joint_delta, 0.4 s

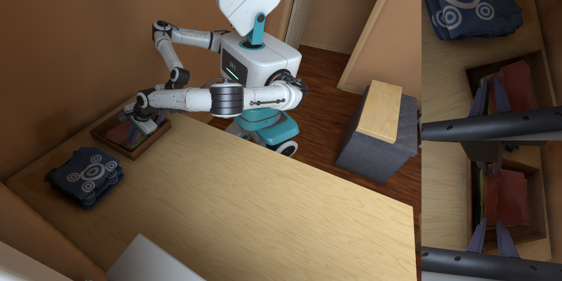R joints 104 20 -104 113 -112 89 -114, 490 -80 54, 51 -17 -84, 36 -84 39, 23. L joints 111 15 -120 82 -80 44 -83, 606 -5 52, 39 -29 -87, 41 -79 45, 14. Torso joints 208. Base. Camera 566 711 690, -29 -64 -71, -91 41 0

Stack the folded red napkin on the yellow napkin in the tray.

R511477517497523520515500 L520527504533503508497509 B500500500
